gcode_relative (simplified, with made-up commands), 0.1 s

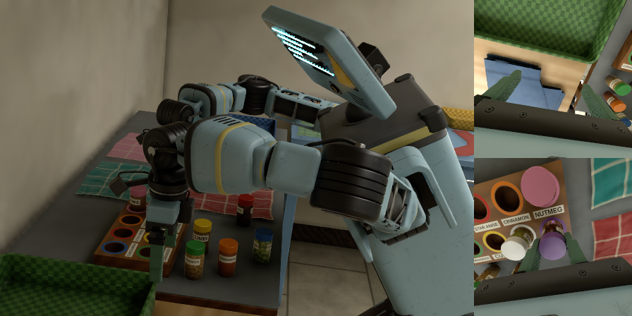R 563 -84 89, 0 0 -100, 0 -100 0, 41. L 486 379 181, 0 0 -100, 0 -100 0, 110. Base. Camera 329 1273 720, 5 -93 -35, -99 -9 11

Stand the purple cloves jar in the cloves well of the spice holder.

T1 G91 G1 X-0.2 Y0.2 Z-4.2 A0.0 B0.0 C0.0 S36.8
